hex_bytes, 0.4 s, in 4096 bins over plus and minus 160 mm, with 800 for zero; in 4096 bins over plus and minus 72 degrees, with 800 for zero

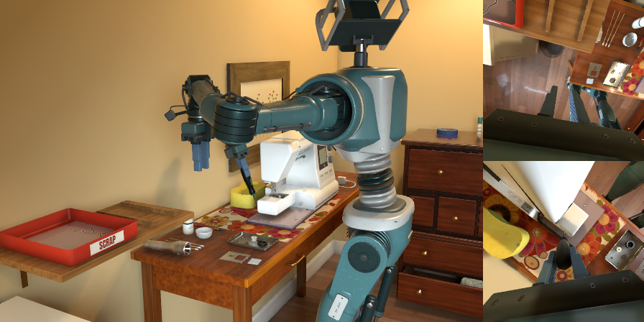R 9 437 1815, 33 95 2, 37 -11 -92, 25. L -112 287 1286, 0 100 1, 48 0 88, 24. Base. Camera 1382, 0 21 98, 100 2 0

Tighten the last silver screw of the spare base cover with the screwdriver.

7F27F17FD8068032BCFF5800800800800800800C65800800800
